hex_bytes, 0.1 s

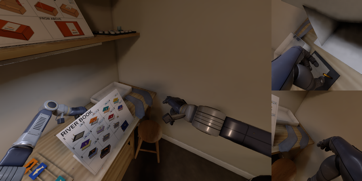R 172 381 351, -4 94 34, -10 -34 93, 96, tips 15 -12 123, 21 106 124, 4 106 125, -13 107 122, -28 104 102. L -359 569 445, 8 99 6, -77 10 -63, 16, tips 15 -25 124, 15 -68 125, 6 -43 75, -10 -40 66, -21 -39 59. Base. Camera 664, 0 57 82, 100 0 0

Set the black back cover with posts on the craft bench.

8008008008008008000008008008008008008008008008008008008008008008007E280A888800800800DCE80A7CB80380381B8008018007F1800800800800800800800800800
